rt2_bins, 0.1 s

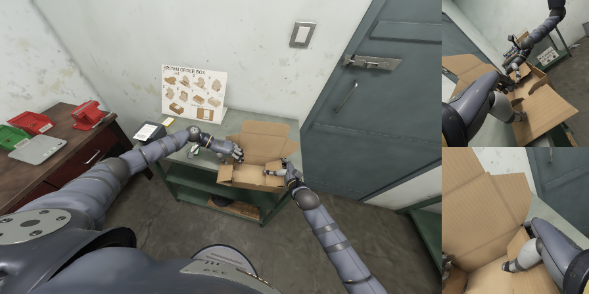R 556 -110 884, 41 77 -49, 89 -46 2, 79, tips 16 -1 124, 21 92 126, 4 94 125, -12 95 121, -28 96 107. L 506 63 910, -1 -49 -87, 2 87 -49, 57, tips 15 -9 125, 21 -81 126, 4 -81 125, -12 -81 121, -28 -83 109. Base. Head 15 50. Camera 124 20 1474, 62 17 -77, 26 -97 0

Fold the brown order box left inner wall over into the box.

0 128 128 128 128 128 128 55 128 128 128 128 128 128 128 128 128 128 128 128 128 128 128 128 128 125 143 128 128 125 128 128 128 128 129 128 128 130 128 128 130 128 128 131 128 128 128 128 128 128
